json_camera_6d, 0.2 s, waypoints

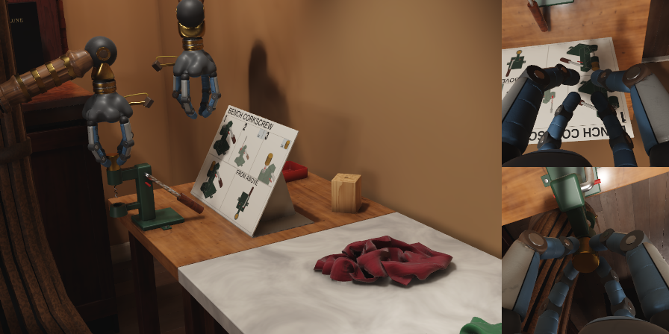R -369 -23 1837, 5 95 29, -56 27 -78, 29, tips 0 -24 178, 24 -4 178, 5 24 178, -24 2 178. L -154 -162 1999, 5 96 29, -91 -8 40, 29, tips 0 24 179, 24 0 179, 0 -24 178, -25 0 179. Base. Camera 699, -5 -96 -29
{"right": {"position": [-0.369, -0.023, 1.837], "rotation": [0.825, 0.129, -0.551, -0.564, 0.268, -0.781], "gripper": 0.029, "thumb": [0.000, -0.024, 0.178], "index": [0.024, -0.004, 0.178], "middle": [0.005, 0.024, 0.178], "ring": [-0.024, 0.002, 0.178]}, "left": {"position": [-0.154, -0.162, 1.999], "rotation": [-0.409, 0.284, -0.867, -0.911, -0.078, 0.405], "gripper": 0.029, "thumb": [0.000, 0.024, 0.179], "index": [0.024, 0.000, 0.179], "middle": [0.000, -0.024, 0.178], "ring": [-0.025, 0.000, 0.179]}, "base": [0.000, 0.000, 0.000]}

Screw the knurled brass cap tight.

{"right": {"position": [-0.369, -0.024, 1.836], "rotation": [0.814, 0.133, -0.566, -0.579, 0.267, -0.770], "gripper": 0.015, "thumb": [0.000, -0.023, 0.177], "index": [0.022, -0.002, 0.176], "middle": [0.004, 0.021, 0.177], "ring": [-0.021, 0.000, 0.177]}, "left": {"position": [-0.154, -0.162, 1.999], "rotation": [-0.409, 0.284, -0.867, -0.911, -0.078, 0.405], "gripper": 0.029, "thumb": [0.000, 0.024, 0.179], "index": [0.024, 0.000, 0.178], "middle": [0.000, -0.024, 0.178], "ring": [-0.025, 0.000, 0.179]}, "base": [0.000, 0.000, 0.000]}
